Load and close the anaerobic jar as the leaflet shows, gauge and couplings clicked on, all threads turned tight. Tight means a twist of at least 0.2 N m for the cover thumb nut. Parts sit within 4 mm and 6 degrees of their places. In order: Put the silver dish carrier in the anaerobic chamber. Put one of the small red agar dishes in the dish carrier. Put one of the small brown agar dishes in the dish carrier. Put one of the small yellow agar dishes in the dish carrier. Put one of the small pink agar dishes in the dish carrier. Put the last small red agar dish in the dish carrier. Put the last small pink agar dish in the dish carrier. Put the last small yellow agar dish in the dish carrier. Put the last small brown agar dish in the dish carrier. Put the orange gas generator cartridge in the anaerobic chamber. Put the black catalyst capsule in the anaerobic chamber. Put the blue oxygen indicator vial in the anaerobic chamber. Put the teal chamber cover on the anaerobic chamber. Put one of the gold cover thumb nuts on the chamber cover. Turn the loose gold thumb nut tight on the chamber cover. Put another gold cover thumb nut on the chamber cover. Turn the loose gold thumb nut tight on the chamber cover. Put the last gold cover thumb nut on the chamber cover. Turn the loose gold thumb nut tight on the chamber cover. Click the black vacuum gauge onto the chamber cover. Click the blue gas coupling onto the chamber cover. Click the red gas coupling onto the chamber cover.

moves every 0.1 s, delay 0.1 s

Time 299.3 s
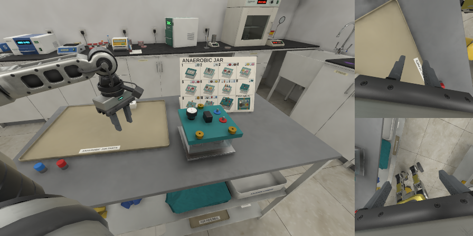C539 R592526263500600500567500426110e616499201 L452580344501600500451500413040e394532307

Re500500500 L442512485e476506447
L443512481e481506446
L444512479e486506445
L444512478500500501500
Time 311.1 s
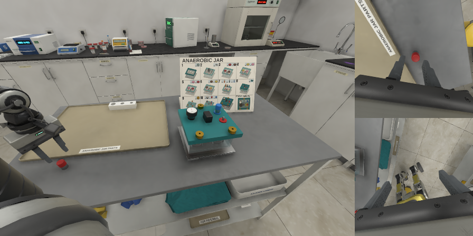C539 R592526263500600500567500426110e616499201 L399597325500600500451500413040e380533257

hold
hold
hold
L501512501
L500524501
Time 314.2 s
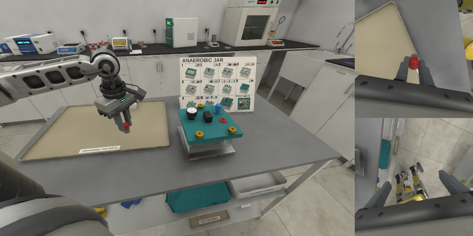C539 R592526263500600500567500426110e616499201 L460579343499600500451500413022e396532310

L562485506e548490540
L563485506e551487535
L563485507
L563487508
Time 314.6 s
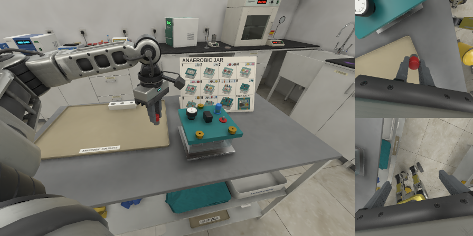C539 R592526263500600500567500426110e616499201 L487572346499600500451500413022e418528328

L563489509
L563491511
L563494513
L562497514
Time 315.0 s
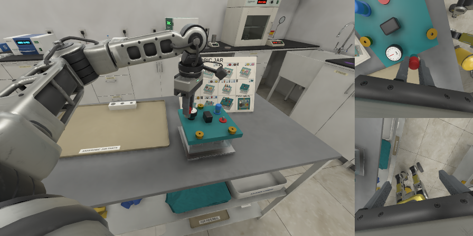C539 R592527263500600500567500426110e616499201 L511568349499600500452499413022e445524337

L561503514
L557509513
L540517509
L522521506
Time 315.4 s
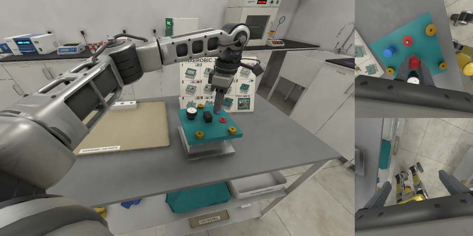C539 R592527263500600500567500426110e616499201 L541568355499600499452499413022e473523335

L508514504
L502505502
hold
hold
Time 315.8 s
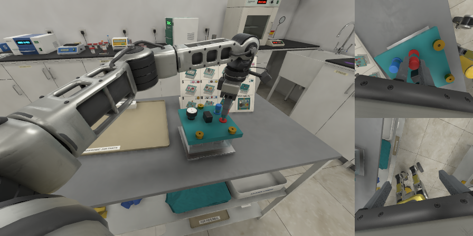C539 R592526263500600500567500426110e616499201 L547574356500600500451500413022e479526333

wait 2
L499505500
L498509501
L498512501
L499512500
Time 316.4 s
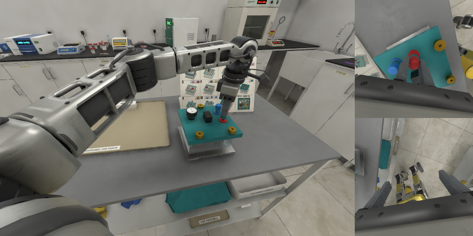C539 R592527263500600500567500426110e616499201 L547575356500600500451500413022e478527334

L499515500
L499518501
L498522501
L498523501
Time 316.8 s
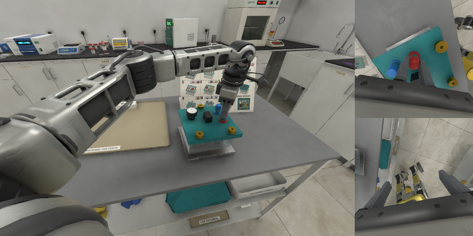C539 R592527263500600501567500426110e616499202 L547578357501600501451501413022e478529335

L498523501
hold
hold
L498524501
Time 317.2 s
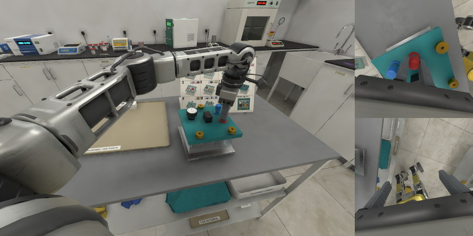C539 R592527263500600501567500426110e616499202 L547579357501600501451502413022e478529335

L498526501
hold
hold
hold
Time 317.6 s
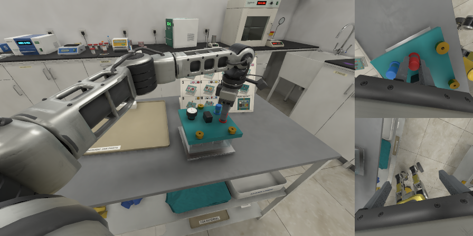C539 R592527263500600501567500426110e616499202 L547579357501600501451501413022e478529335

L498517501
L498511501
L498505501
L498499501
L498498501
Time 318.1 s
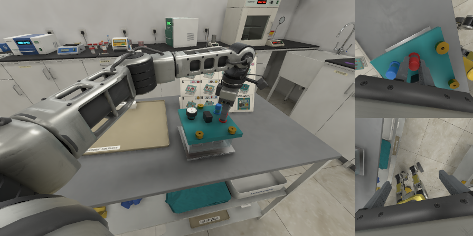C539 R592526263500600500567500426110e616499201 L547579356501600500451501413022e478529334

hold
hold
L498498501500499501518
hold
hold
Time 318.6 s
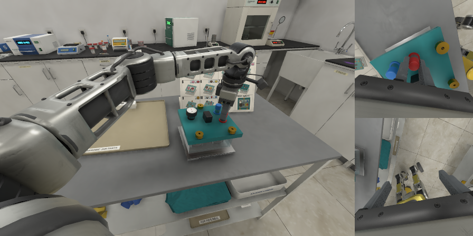C539 R592526263500600500567500426110e616499201 L547579356500600500452500413031e478529334

hold
hold
hold
hold
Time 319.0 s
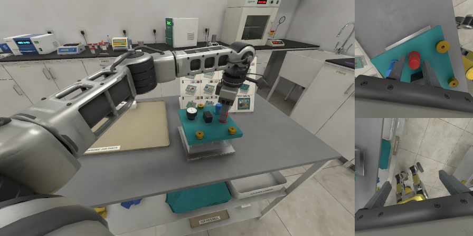C539 R592526263500600500567500426110e616499201 L546579356500600500452500412040e478528334

L501495499
L501489499
L501487499
L501488500
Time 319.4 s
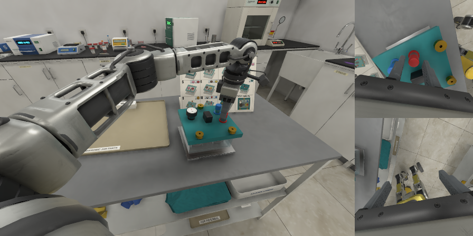C539 R592526263500600500567500426110e616499201 L547576356500600500452500412040e478527334

L500493500
L500498500
hold
hold
L500500500500500500466
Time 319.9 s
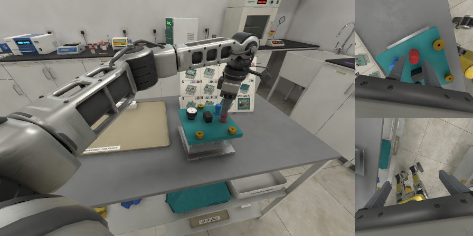C539 R592526263500600500567500426110e616499201 L547573356500600500452500412040e479526333

hold
hold
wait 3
L500505500
L500510500
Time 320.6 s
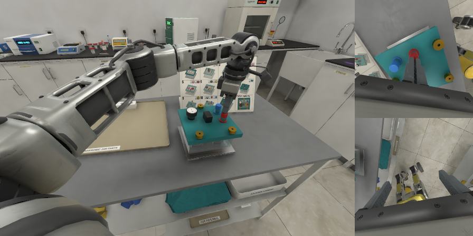C539 R592526263500600500567500426110e616499201 L547573356500600500452500412002e479526333

L500513500
L500516500
L500522501
L500526501
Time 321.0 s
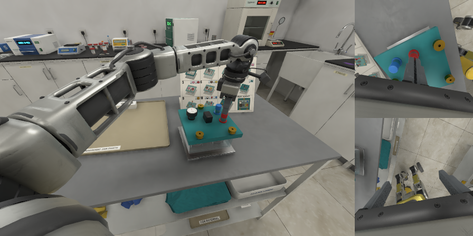C539 R592526263500600501567500426110e616499202 L547574357500600501452501412002e479527334

L500527501
hold
hold
L500519501
L500511501
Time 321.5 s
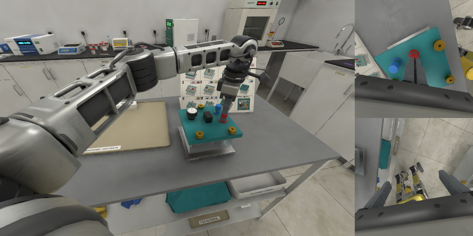C538 R592527263500600501567500426110e617500202 L547574357501600501452501412002e479527335

L500503501
L501497502
L501495502
hold
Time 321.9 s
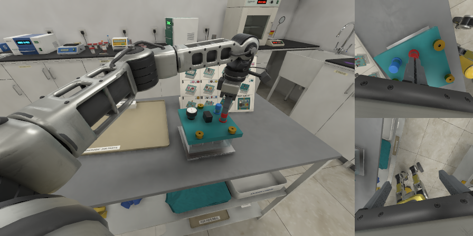C539 R592526263500600500567500426110e616499201 L547574356499600500452499412002e479526333

L500499499
hold
L500501500500500500538
hold
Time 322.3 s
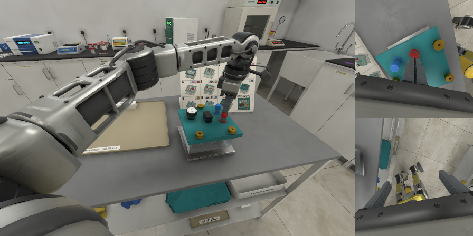C539 R592526263500600500567500426110e616499201 L547573356500600500452500412002e479526333

L500500500
hold
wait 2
L500491500
L500480500
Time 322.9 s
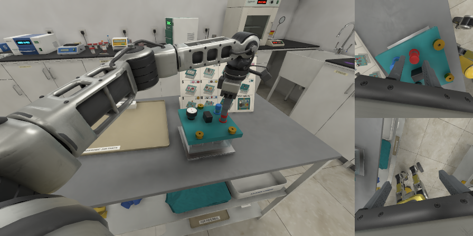C539 R592526263500600500567500426110e616499201 L547573356500600500452500412040e479526333

L500468500
L498462498
L492462492
L484467484
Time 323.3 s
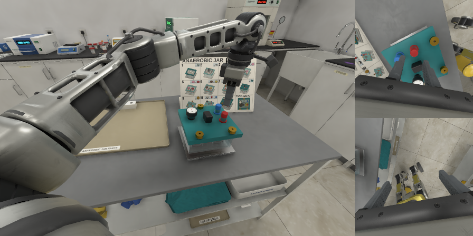C539 R592526263500600500567500426110e616499201 L547560356500600500452500412040e480519332

L475476475e468481504
L468485468500500500500e459483505
L465490465e458489504
L466493466e464495503
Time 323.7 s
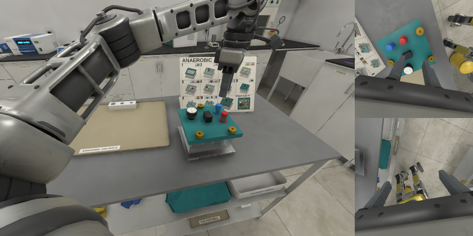C539 R592526263500600500567500426110e616499201 L537549346500600501452501412040e468512334

L473495472e472496501
L481496480e480495499
L490498489e490495498
Le497497499
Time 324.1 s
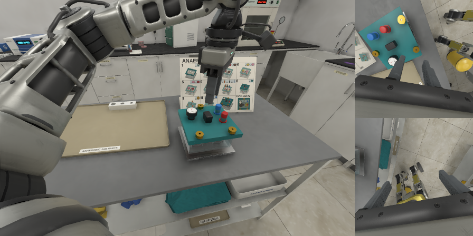C539 R592527263500600500567500426110e616499201 L525546334500600501452501412040e455509334

hold
hold
hold
hold
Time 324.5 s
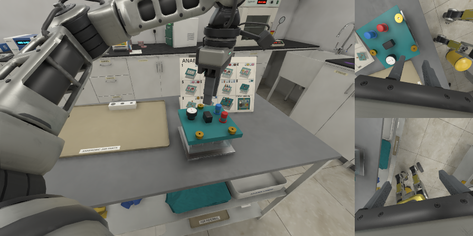C539 R592527263500600500567500426110e616499201 L524546333500600500452500412040e454509334

hold
hold
hold
hold
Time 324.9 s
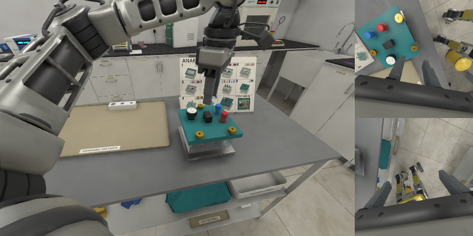C539 R592527263500600500567500426110e616499201 L524546333500600500452500412040e454509334

hold
hold
hold
hold
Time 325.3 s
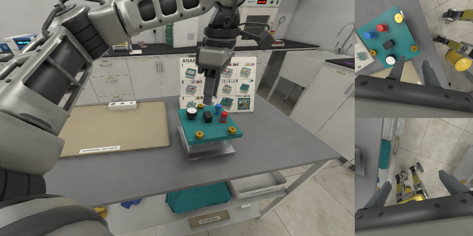C539 R592527263500600500567500426110e616499201 L524546333500600500452500412040e454509334

done
